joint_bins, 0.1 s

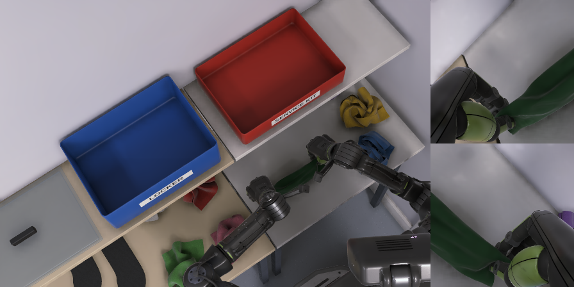R joints 20 25 -24 115 19 -88 24, 471 -178 64, -4 -2 -100, 99 13 -5, 0, tips 16 39 124, 22 54 127, 2 48 125, -13 47 122, -28 49 109. L joints 66 26 -88 107 32 -79 77, 467 26 68, -3 1 -100, -99 14 4, 0, tips 17 -40 125, 21 -54 127, 4 -53 126, -13 -47 121, -28 -49 110. Torso joints 426. Base. Camera -11 321 1932, 36 -13 -92, -55 -83 -10

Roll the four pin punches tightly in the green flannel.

127 128 128 130 128 127 129 0 128 128 128 128 128 128 128 128 128 128 128 128 128 128 128 128 128 128 129 128 127 128 0 128 128 128 128 128 128 128 128 128 128 128 128 128 128 128 128 128 128 128
